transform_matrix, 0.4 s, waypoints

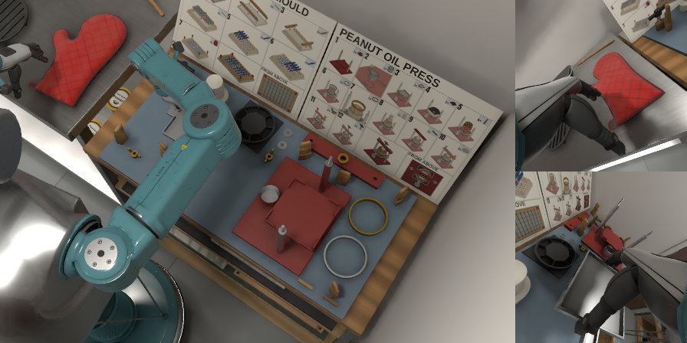R 472 -171 125, 0 -2 -100, -27 -96 2, 96, tips 16 -20 118, 21 113 120, 4 114 121. L 415 282 121, 0 0 -100, -100 0 0, 96, tips 15 12 123, 21 -106 124, 4 -106 125. Base. Camera -57 -578 1387, 34 16 -92, 42 -91 -1
right matrix: 0.963 -0.269 0.003 0.472 -0.269 -0.963 -0.019 -0.171 0.008 0.018 -1.000 0.125; gripper: 0.096; thumb: 0.016 -0.020 0.118; index: 0.021 0.113 0.120; middle: 0.004 0.114 0.121
left matrix: 0.000 -1.000 0.000 0.415 -1.000 0.000 -0.001 0.282 0.001 0.000 -1.000 0.121; gripper: 0.096; thumb: 0.015 0.012 0.123; index: 0.021 -0.106 0.124; middle: 0.004 -0.106 0.125
base: 0.000 0.000 0.000

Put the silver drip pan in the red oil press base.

right matrix: 0.958 -0.286 -0.009 0.447 -0.286 -0.958 -0.015 -0.267 -0.005 0.017 -1.000 0.117; thumb: 0.016 0.001 0.124; index: 0.020 0.098 0.124; middle: 0.004 0.104 0.123
left matrix: 0.000 -1.000 0.000 0.415 -1.000 0.000 0.000 0.282 0.000 0.000 -1.000 0.121
